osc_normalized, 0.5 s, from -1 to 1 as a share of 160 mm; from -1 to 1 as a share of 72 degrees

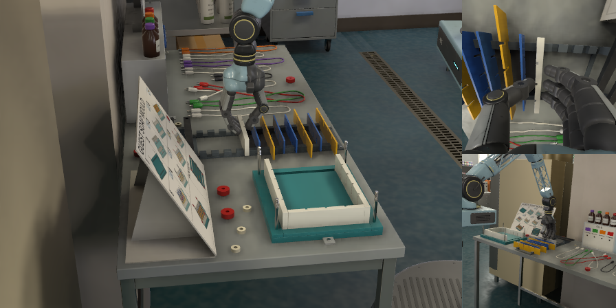R 711 47 948, 3 1 -100, 98 20 3, 14, tips 0 -20 176, 30 17 178, 0 18 178, -30 17 179. Base. Camera 571 1829 1736, 9 -89 -44, -100 -9 -2

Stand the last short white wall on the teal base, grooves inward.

[0.017, 0.007, -0.037, -0.005, 0.023, 0.000, 0.81, 0.000, 0.000, 0.000, 0.000, 0.000, 0.000, 0.000, 0.000, 0.000, 0.000, 0.000, 0.000, 0.000, 0.000, 0.000]
